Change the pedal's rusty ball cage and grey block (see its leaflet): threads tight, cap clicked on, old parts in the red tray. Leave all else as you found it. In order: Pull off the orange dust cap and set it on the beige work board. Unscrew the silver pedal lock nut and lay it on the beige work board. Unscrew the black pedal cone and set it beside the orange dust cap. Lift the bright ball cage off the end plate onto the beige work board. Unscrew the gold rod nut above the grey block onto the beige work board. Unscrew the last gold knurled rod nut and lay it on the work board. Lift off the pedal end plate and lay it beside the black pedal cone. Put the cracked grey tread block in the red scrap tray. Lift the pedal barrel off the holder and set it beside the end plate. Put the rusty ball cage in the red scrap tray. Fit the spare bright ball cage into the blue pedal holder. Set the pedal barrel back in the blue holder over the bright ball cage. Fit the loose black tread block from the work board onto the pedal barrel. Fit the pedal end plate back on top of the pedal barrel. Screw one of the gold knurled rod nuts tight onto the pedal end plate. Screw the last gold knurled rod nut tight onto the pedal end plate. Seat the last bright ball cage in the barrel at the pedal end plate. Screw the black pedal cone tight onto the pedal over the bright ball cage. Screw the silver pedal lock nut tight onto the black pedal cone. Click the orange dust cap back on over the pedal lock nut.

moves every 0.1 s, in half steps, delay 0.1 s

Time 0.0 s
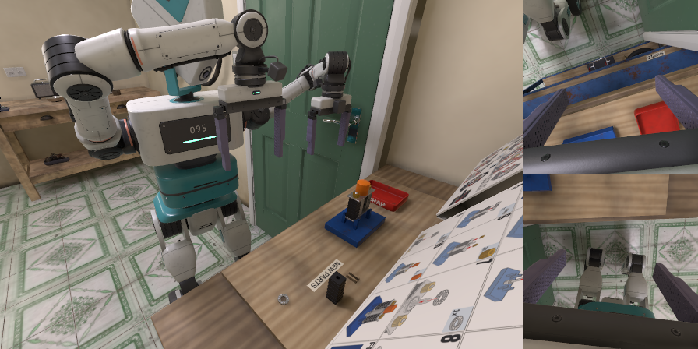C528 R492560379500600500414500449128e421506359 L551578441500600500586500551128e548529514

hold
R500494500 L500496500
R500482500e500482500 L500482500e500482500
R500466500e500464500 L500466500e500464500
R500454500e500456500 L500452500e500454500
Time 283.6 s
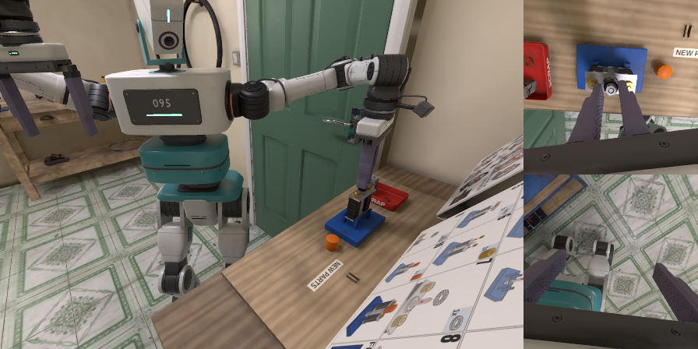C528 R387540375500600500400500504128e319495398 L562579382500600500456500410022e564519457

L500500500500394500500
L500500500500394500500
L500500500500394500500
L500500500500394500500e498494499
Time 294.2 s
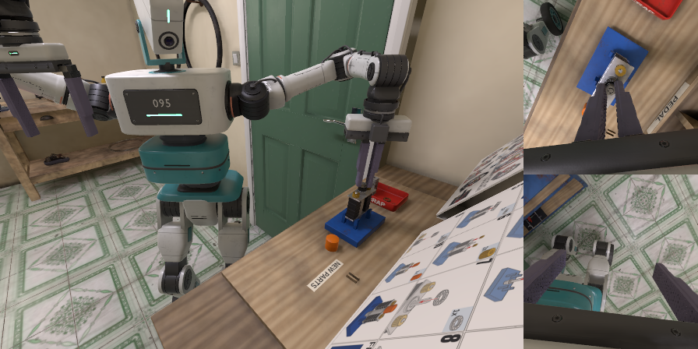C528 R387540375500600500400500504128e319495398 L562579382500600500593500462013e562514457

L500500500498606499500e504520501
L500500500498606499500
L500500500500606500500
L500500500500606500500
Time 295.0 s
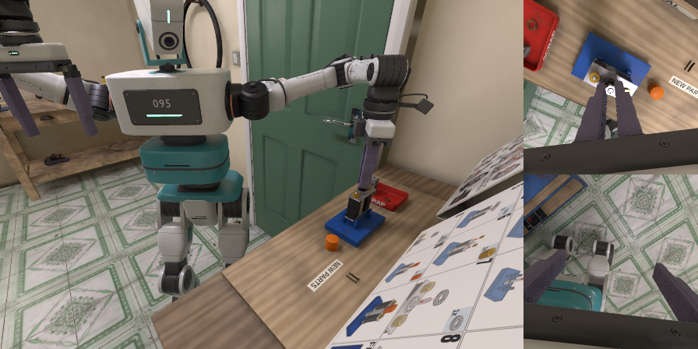C528 R387540375500600500400500504128e319495398 L562579382500600500459500409013e564519457

L500500500500608500500
L500500500500598500510
L500500500500558500509
L500500500500510500500
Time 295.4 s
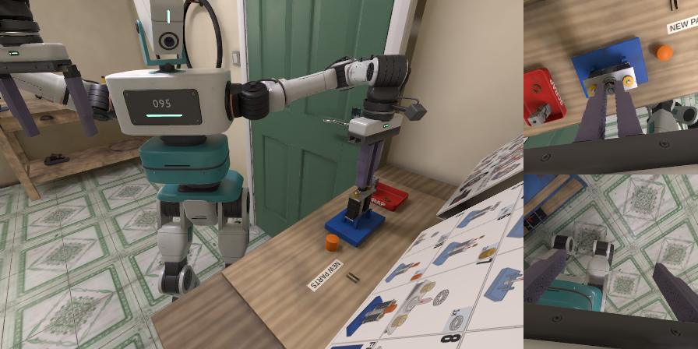C528 R387540375500600500400500504128e319495398 L562579382500600500412500452013e564521457

L500500500500454500500e502506501
L500500500500410500500
L500502500500392500500
L500500500500390500500
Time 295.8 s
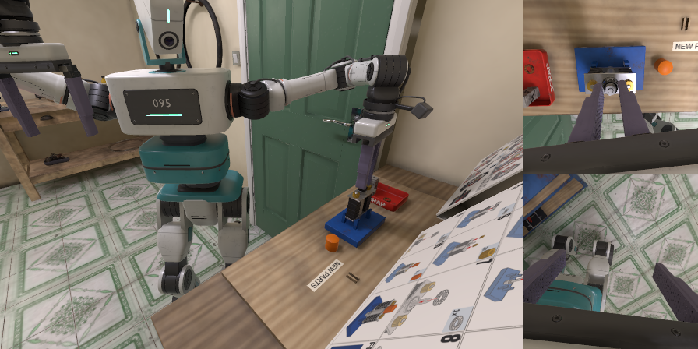C528 R387540375500600500400500504128e319495398 L562579382500600500450500414022e564520457

L500500500500390500500
L500500500500390500500
L500500500500390500500
L500500500500390500500
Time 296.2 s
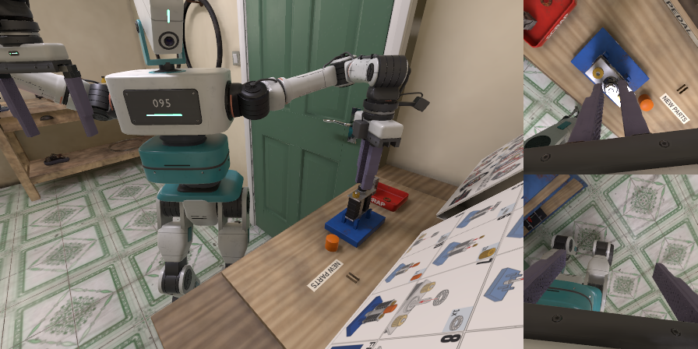C528 R387540375500600500400500504128e319495398 L562579382500600500530500404022e563517457

L500500500500388500500e497490500
L500500500500388500500
L500500500500390500500
L500500500500390500500
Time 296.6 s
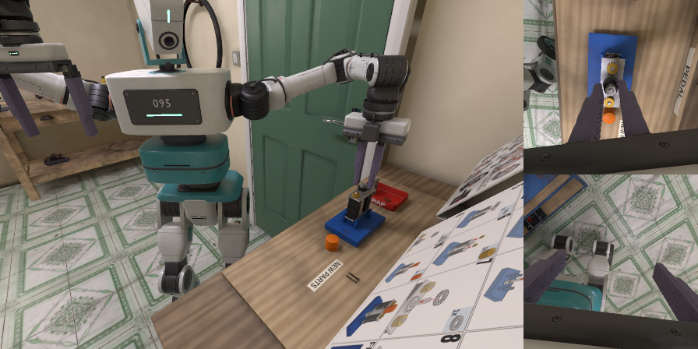C528 R387540375500600500400500504128e319495398 L562579382500600500591500458022e562514457

L500500500500390500500e497490500
L500500500500390500500
L500500500500390500500
L500500500500390500500
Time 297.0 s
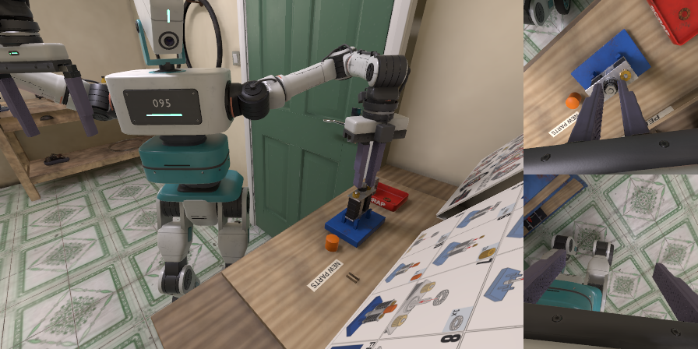C528 R387540375500600500400500504128e319495398 L562579382500600500592500539022e562511457

L500500500499390502500
L500498500499390502500
L500498500500390500500
L500500500500398500478
